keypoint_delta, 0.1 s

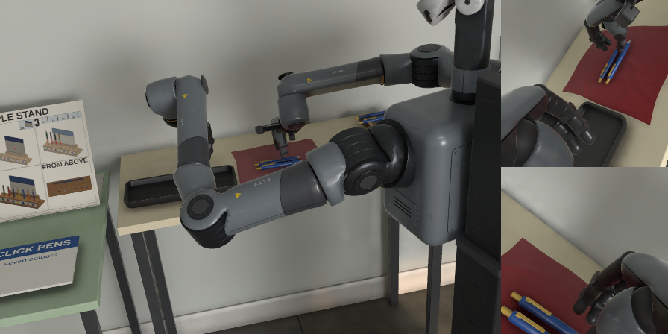R 5 766 1502, -3 98 20, -13 -21 97, 21, tips 17 28 124, 25 66 125, 6 65 125, -13 40 66. L -199 681 1332, -4 100 -7, -36 -8 -93, 30, tips 17 -23 124, 26 -70 125, 6 -70 125, -13 -40 66. Base. Camera 1622, -5 48 88, 99 11 0

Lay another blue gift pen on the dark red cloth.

R538478524498500498496498506t500500500i500500500m500500500r500500500 L501500500498499496501500505t500500500i500500500m500500500r500500499 B500500500
